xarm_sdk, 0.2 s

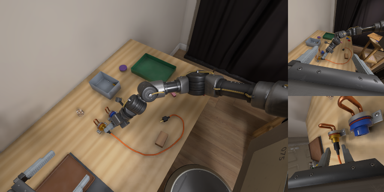R 664 64 53, 41 65 -64, 2 -71 -70, 36. L 539 253 362, 14 -93 -33, -99 -12 -8, 110. Base. Camera 325 172 788, 35 -42 -84, -81 -59 -5
right.set_servo_cartesian([663.9, 64.0, 53.2, -132.5, -17.5, -16.9])
right.set_gripper_position(278)
left.set_servo_cartesian([539.1, 253.4, 361.5, -165.5, -70.3, -96.8])
left.set_gripper_position(850)
base.move(0.0, 0.0, 0.0)

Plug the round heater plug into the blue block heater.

right.set_servo_cartesian([669.7, 72.8, 42.0, -132.2, -17.6, -16.9])
right.set_gripper_position(267)
left.set_servo_cartesian([539.2, 253.6, 361.4, -165.4, -70.3, -96.8])
